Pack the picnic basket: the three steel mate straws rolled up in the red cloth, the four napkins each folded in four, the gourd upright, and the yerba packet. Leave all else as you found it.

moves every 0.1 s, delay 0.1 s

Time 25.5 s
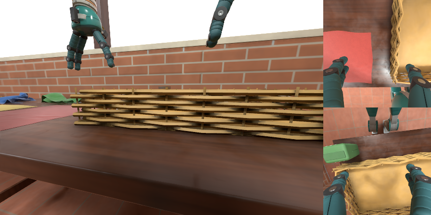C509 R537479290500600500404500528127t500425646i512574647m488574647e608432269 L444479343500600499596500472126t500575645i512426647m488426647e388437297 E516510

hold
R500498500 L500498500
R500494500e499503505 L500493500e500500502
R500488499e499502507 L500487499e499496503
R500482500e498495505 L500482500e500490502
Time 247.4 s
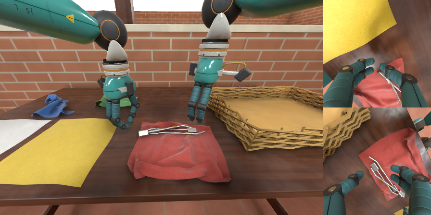C528 R529541321500600500449500414061t500460645i512538647m488538646e593469284 L472552322500600500550500586009t500512644i512487646m488486646e410473285 E500529

R498505500500484500500t500498500i500503500m500503500 L501509500t500500502i500502501m500502501
R499506500500484500500 L502509500t500499500i500502500m500502500
R499507501500484500500t500497500i500503500m500503500 L502509500t500494497i500505498m500505498
R498508501501484500500i500502500 L502510500t500501500i500500501m500501500
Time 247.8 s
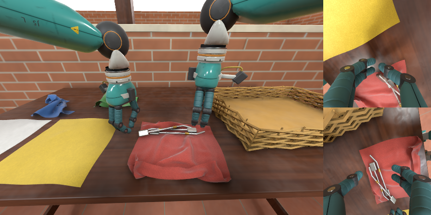C528 R529544321500600500472500404066t500458645i512541647m488541646e593471284 L473556322500600500549500587005t500511645i512489646m488488646e411476285 E500529

R498508500501485500500i500502500 L502510500t500502501i500499501
R499506499500488500500 L503508500
R500504500500491499500 L502505500
R500502500500495499500 L501503500
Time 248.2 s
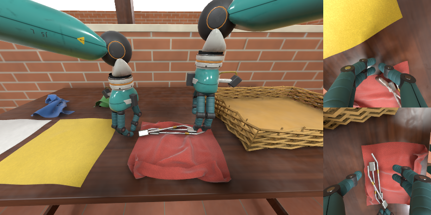C528 R528547321500600500493500400069t500456645i512543647m488542646e592473284 L474560322500600500550500587005t500511645i512489647m488489646e413478286 E500529

hold
R500500500
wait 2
L501500500
L503500500
L505499500
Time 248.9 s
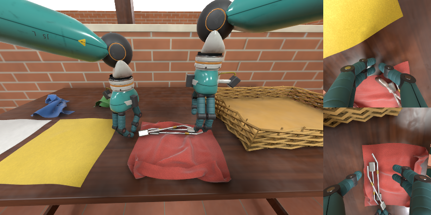C528 R528547321500600500495500400069t500456645i512543647m488542646e591473285 L474560322500600500549500587006t500512645i512489647m488489646e413479286 E500529

L506499500
L506500500
L505500499
L505500499
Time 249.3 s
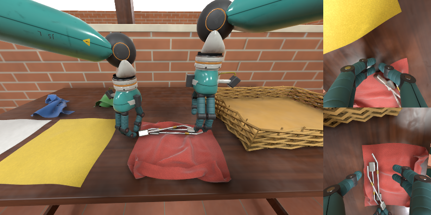C528 R528547321500600500495500400069t500456645i512543647m488542646e591473285 L476560322500600500549500587006t500512645i512489647m488489646e415479286 E500529

L506500500
L506500500
L506500500
L505500500
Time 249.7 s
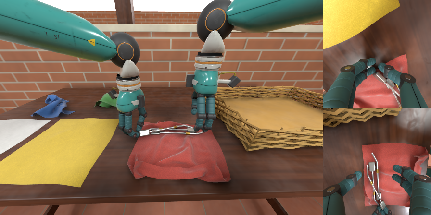C528 R528547321500600500495500400069t500456645i512543647m488542646e591473285 L479560322500600500550500587006t500512645i512489647m488489646e417479287 E500529

L505500500
L505500499
L506500499
L506500499
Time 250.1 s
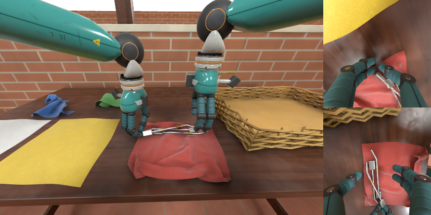C528 R528547321500600500495500400069t500456645i512543647m488542646e591473285 L481560322500600500549500587006t500512645i512489647m488489646e419479287 E500529

L506500500
L505500500500499500500
L505500500
L504500500
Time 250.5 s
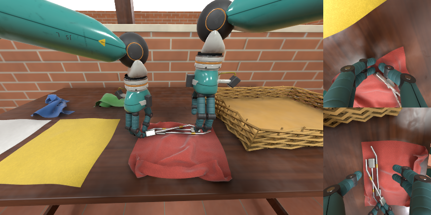C528 R528547321500600500495500400069t500456645i512543647m488542646e591473285 L484560322500600500549500587006t500512645i512489647m488489646e421480288 E500529

L503500500
hold
hold
hold
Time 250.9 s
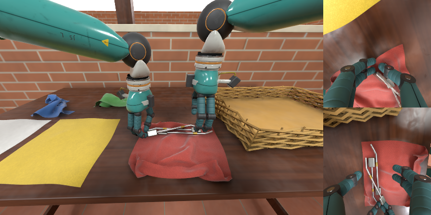C528 R528547321500600500495500400069t500456645i512543647m488542646e591473285 L485560322500600500549500587006t500512645i512489647m488489646e422480288 E500529

R504501500499500501500t500501500m500499500 L499497500499499500500t500501500i500499500m500499500
R509502499t500504500i500496500m500496500 L498494500499497500500t500503500i500498500m500498500
R515503499498500500500i500497500m500497500 L498490500500494500500
R518503499497500500500i500497500m500497500 L498488500500492500500t500503500i500497500m500497500
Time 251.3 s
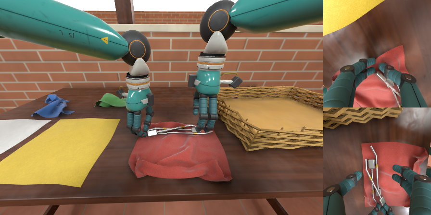C528 R530548321500600500495499400067t500458645i512542647m488541646e593473284 L485559322500600499547500588008t500513645i512488647m488488646e421479288 E500529

R520504499497500500500t500505500i500495500m500495500e511497494 L499487500500491500500
R520505498496499500500t500505500i500495500 L499489500500490500500t500503500i500496500m500496500
R517504498t500505500i500495500m500495500 L500493499500487500500
R514504498497500500500t500505500i500495500m500495500 L502499499499485500500t500504500i500496500m500496500
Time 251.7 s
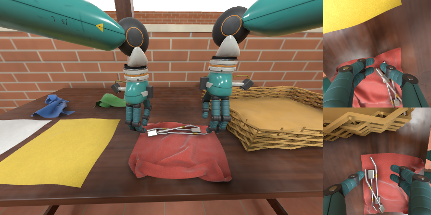C528 R538550320500600495496495400057t500463645i512537647m488536646e598473281 L484554322500600500534500594014t500516645i512485647m488485646e420476288 E500529

R512502499497500500500t500505500i500495500m500495500 L505500499500485500500
R511502499t500505500i500495500m500495500 L508500498500485500500t500504500i500496500m500497500
R509503499498500500500t500504500i500495500m500495500 L510500497500485500500
R508502499498500500500t500502500i500498500m500498500 L511500498500485500500t500503500i500497500m500497500
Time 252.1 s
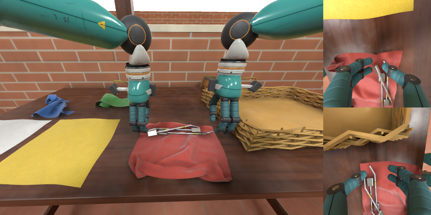C528 R544551319499600491496491400046t500469645i512532647m488531646e601474279 L486553321500600500512500599022t500520645i512481647m488481646e421477288 E500529

R507502499498500500500t500506499i500495499m500495499 L511500498500485500500
R506503499498500500500t500505500i500495500m500495500 L510499498500484500500t500503500i500497500m500496500
R504504500498500500500i500495500 L508500498500484500500e506498502
R503505500t500501500i500499500m500499500 L505501499500486499500
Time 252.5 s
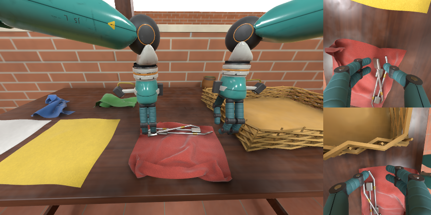C528 R547552319499599488496488401035t500474645i512527646m488526646e602474279 L491553320500600500488500599028t500523645i512478647m488478646e425477289 E500529

R501511500499500500500t500506499i500495499m500496499 L502507499500491499500
R500515500t500502500i500498500m500499500 L501513500500496500500
R500515500t500505499i500495499m500496500 L500514500
R500511500t500497501i500501501m500501501 L500511500
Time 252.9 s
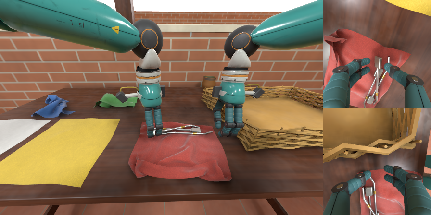C528 R548556319499599486496486401028t500478645i512522646m488523646e602477279 L492556320501600500473500596031t500525645i512477647m488476646e426479289 E500529

R500506500 L500506500
L500502500
Ri500501500 L500500500
hold
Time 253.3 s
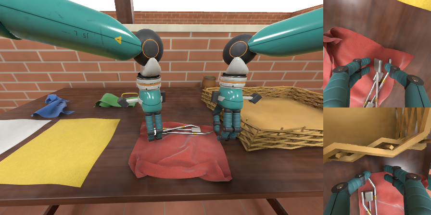C528 R548559319499599486496486401031t500476646i512523647m488523647e601479279 L492559320500600500473500596031t500525645i512477647m488476646e427480289 E500529

hold
Lt500499500i500501500m500501500
L500500501t500496499i500504499m500503499
Lt500496500i500505500m500505500
L501500501500499500500t500496500i500505500
Lt500497501m500504501
L500500501t500499500m500501500
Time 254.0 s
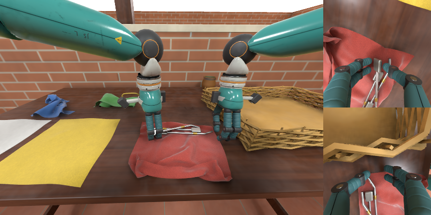C528 R548559319499599486496486401031t500476646i512523647m488523647e601479279 L492559320500600500473500596024t500521645i512481647m488480646e427480289 E500529

Lt500495499i500504499m500504499
Lt500499500i500501500m500502500
Lt500496499i500503499m500503499
Lt500497501i500504501m500504501
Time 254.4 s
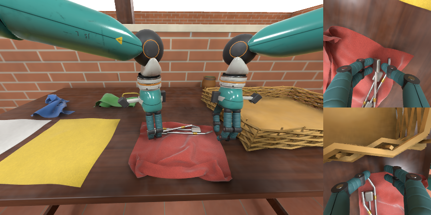C528 R548559319499599486496486401031t500476646i512523647m488523647e601479279 L492559320500600500473500596017t500517645i512484646m488483646e427480289 E500529

hold
Lt500497501i500504501m500504501
Lt500495500i500506500m500506500
Lt500494500i500506500m500506500
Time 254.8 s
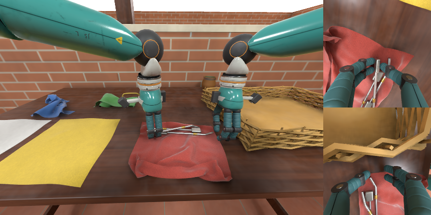C528 R548559319499599486496486401031t500476646i512523647m488523647e601478279 L492559320500600500473500596011t500514646i512487647m488487647e427480289 E500529

Lt500498499i500502499m500502499
Lt500495497i500504497m500504497
Lt500492496i500507496m500507496
Lt500491496i500508497m500508497
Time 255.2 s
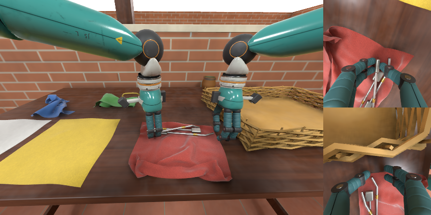C528 R548559319499599486496486401031t500476646i512523647m488523647e601479279 L492559320500600500473500596007t500513646i512489647m488488647e427480289 E500529

hold
hold
hold
hold
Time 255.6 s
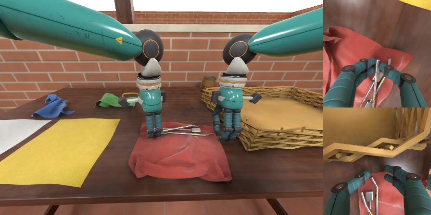C528 R548559319499599486496486401031t500476646i512523647m488523647e601479279 L492559320500600500473500596006t500512645i512490647m488489647e427480289 E500529

hold
L500498500
L500495500500501500500
L500492500
L500491499500502501500
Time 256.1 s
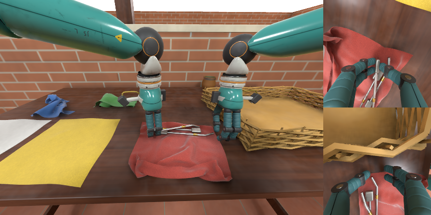C528 R548559319499599486496486401031t500476646i512523647m488523647e601479279 L492558320500600500474500596006t500512645i512490647m488489647e427480289 E500529

L500492499500503501500
L501493499500505500500
L501496499500507500500
L501498499500508500500
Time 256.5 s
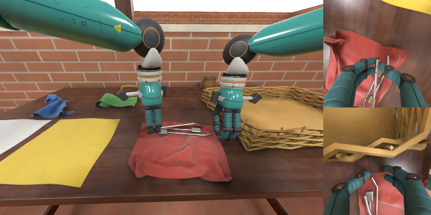C528 R548559319499599486496486401031t500476646i512523647m488523647e601479279 L493554320500600500479500598006t500512645i512490647m488489647e427478290 E500529

L501500498500509500500
L501500498501509500500
L501500497501509500500
L501500497500509500500
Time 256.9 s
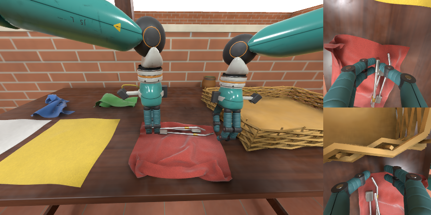C528 R548559319499599486496486401031t500476646i512523647m488523647e601479279 L493554319500600501493499600006t500512645i512490647m488489647e427477290 E500529

L500500498500507500500
L500500498500505500500
hold
hold
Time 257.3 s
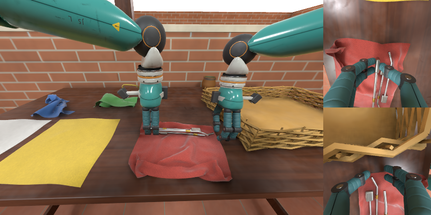C528 R548559319499599486496486401031t500476646i512523647m488523647e601479279 L493554318500600501502499600006t500512645i512490647m488489647e427477290 E500529

hold
R500500499
R499500498
R499501497
R499501495
R499500495
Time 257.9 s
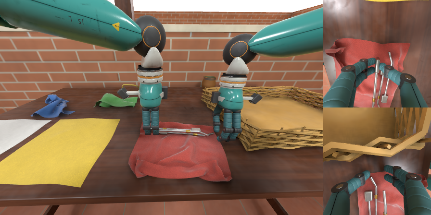C528 R547560318499599486496486401031t500476646i512523647m488523647e601479279 L493554318500600501502499600006t500512645i512490647m488489647e427477290 E500529

R497500497
R495500499
R494500500
R494500501
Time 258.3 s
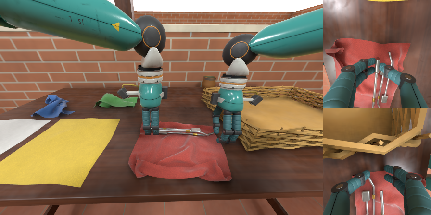C528 R546560316499599486496486401031t500476646i512523647m488523647e601479279 L493554318500600501502499600006t500512645i512490647m488489647e427477290 E500529

R494500500
R494500500
R494500500
R494500501
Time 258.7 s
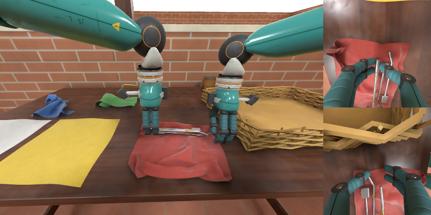C528 R544560317499599486496486401031t500476646i512523647m488523647e600479280 L493554318500600501502499600006t500512645i512490647m488489647e427477290 E500529

R495500501
R495500500
R495500500
R495500500
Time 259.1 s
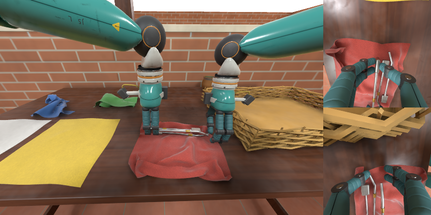C528 R541560317499599486496486401031t500476646i512523647m488523647e598480281 L493554318500600501502499600006t500512645i512490647m488489647e427477290 E500529

R496500500e497497502
hold
R499499500
hold
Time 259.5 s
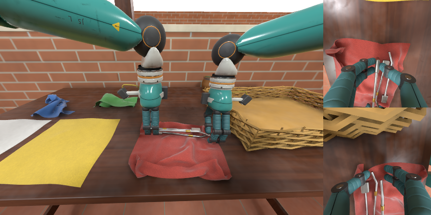C528 R540560317499599486496486401031t500476646i512523647m488523647e597479281 L493554318500600501502499600006t500512645i512490647m488489647e427477290 E500529

hold
R502500500 L500501500
R504500500 L501503500
R506500500 L501505500
R507499499 L500505500
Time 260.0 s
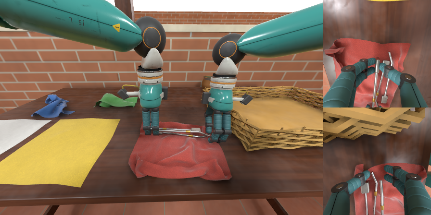C528 R540559317499599486496486401031t500476646i512523647m488523647e597479281 L493555318500600501502499600006t500512645i512490647m488489647e427477290 E500529

R508499499 L500506500499499500500
R509499500 L500506500
R507499500 L500505499
R505499500 L500503500
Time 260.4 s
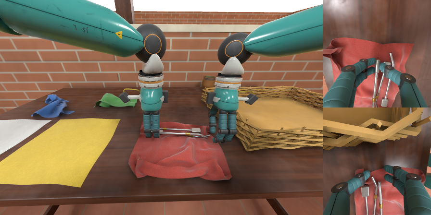C528 R544559317499599486496486401031t500476646i512523647m488523647e600478280 L493557318500600500501500600006t500512645i512490647m488489647e427479290 E500529

hold
hold
hold
Lt500496498i500504498m500504498
L500500500t500499500i500501500m500501500
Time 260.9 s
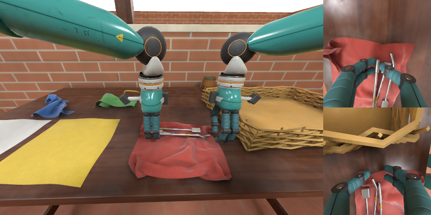C528 R545559317499599486496486401031t500476646i512523647m488523647e601478279 L493558318500600500501500600006t500512645i512490647m488489647e428480289 E500529

Lt500501500i500498500m500498500
Lt500503500i500497500m500497500
Lt500504500i500496500m500496500
Lt500508500i500491500m500492500
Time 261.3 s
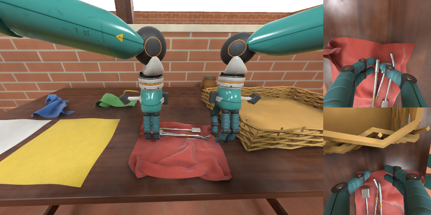C528 R545559317499599486496486401031t500476646i512523647m488523647e601478279 L493558318500600500501500600011t500514645i512487647m488486647e428480289 E500529

Lt500508500
Lt500507500m500495499
Lt500503500i500498499
hold
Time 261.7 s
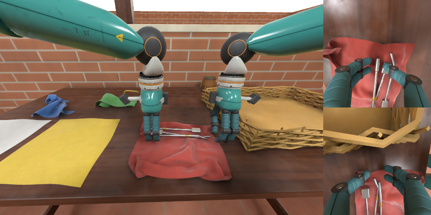C528 R545559317499599486496486401031t500476646i512523647m488523647e601478279 L493558318500600500501500600027t500523645i512479647m488480647e428480289 E500529

hold
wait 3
R500494500502501500500 L499495500500501500500i500499500
R499486500505502500500t500499500i500501500 L498489500500502499500t500502500i500498500m500498500
R499479500509503500500 L497484501500504499500t500501500
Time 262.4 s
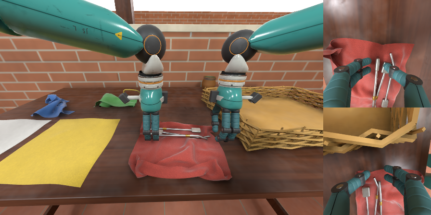C528 R545557317499599488495488401031t500476646i512523647m488523647e601477279 L493557318500600500502500600028t500523645i512479646m488479646e427479289 E500529

R498478500510505499500 L497483502500507500500
R498485501507509499500 L497488503501511500500
R498494502502513500500 L497496502500514500500i500499500
R498498503500516500500 L497500503500515500500
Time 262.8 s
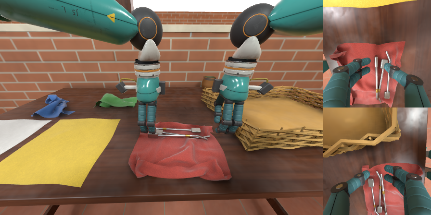C528 R544550317500600500484500401032t500475646i512524647m488523647e605472277 L492551319501600500515500599030t500524645i512477646m488477646e425475290 E500529

R498498503500516500500m500501500 L497499504500516500500
R498498503500516500500e497497502 L497499504500516500500
R498499503500516500500 L497499504500516500500t500501500i500499500m500499500
R498499503500516500500 L497499504500516500500
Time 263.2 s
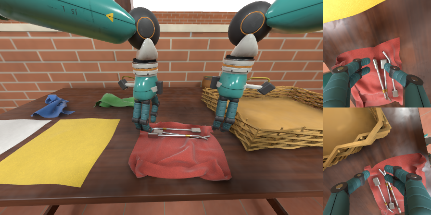C528 R544549319500600500460500408033t500475646i512524647m488524647e604472278 L490551320501600500539500592031t500524645i512477646m488477646e424475289 E500529

R498499503500516500500t500499500i500501500m500501500 L497500504500516500500
R498499503500516500500 L498500504500516500500
R498499503500515500500 L498499505500515500500
R498499503500515500500 L498499505501515500500
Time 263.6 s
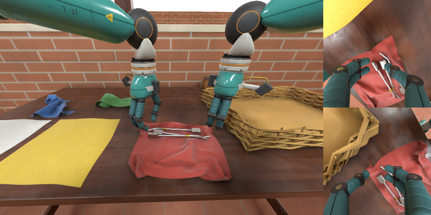C528 R543548320500600500439500421034t500474646i512525647m488525647e603472279 L489550322501600499560500580032t500525645i512476646m488476646e424475289 E500529

R498499503500516500500 L498499505501516500500
R498499503500516500500 L498500506500516501500
R498500504500515500500 L498500506500515500500t500501500i500499500m500499500
R497500504500516500500 L498500506500516500500
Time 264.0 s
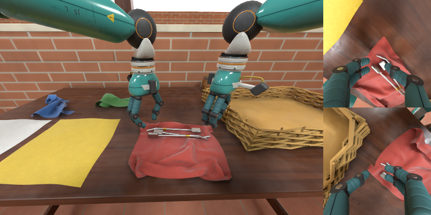C528 R542548321500600500422500437034t500474646i512525647m488525647e602473279 L488550325500600500578500563032t500525645i512476646m488476646e425474290 E500529

R497499504500516500500 L498500506500516500500
R498499504500515500500e497497502 L499499507500516500500
R498500504500516500500m500501500 L499499507500516500500m500499500
R497500504500516500500 L499500507500516500500
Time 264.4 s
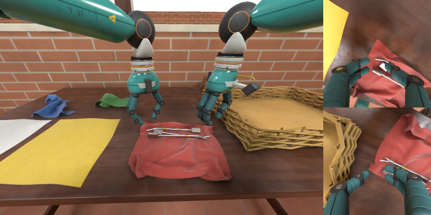C528 R541548323500600500409500458034t500474646i512525647m488525647e600473280 L488550328501600499591500542034t500526646i512475646m488475647e425474290 E500529

R497499503500515501500 L499500508500515500500
R497499504500516501500 L499500508501515500500
R498500505500516500500t500499500i500501500 L500499508501516500500t500501500i500499500
R497500504500515500500 L500500509500516500500
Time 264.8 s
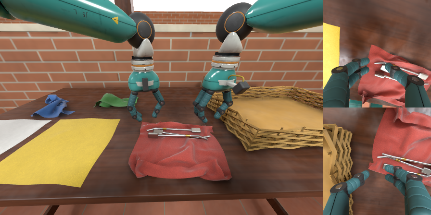C528 R539548325500600500402500482035t500474646i512525647m488526647e599473281 L487550331501600500598500519035t500526646i512475646m488474647e427475290 E500529

R497500504500515500500 L500500509500515500500
R498500504500513500500 L500500507500512500500
R498500503500509500500 L500500505500509500500
hold
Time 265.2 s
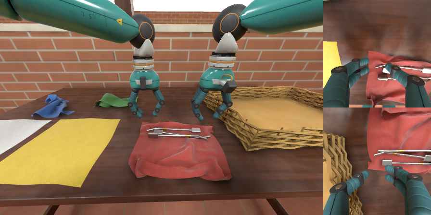C528 R538548327500600500400500502036t500473646i512526647m488526647e597474282 L487550334501600499600499499036t500527646i512474647m488474647e429475290 E500529

hold
hold
R501503500t500501500i500499500 L500503501501502500500
R503508500m500499500 L500506502501504501500
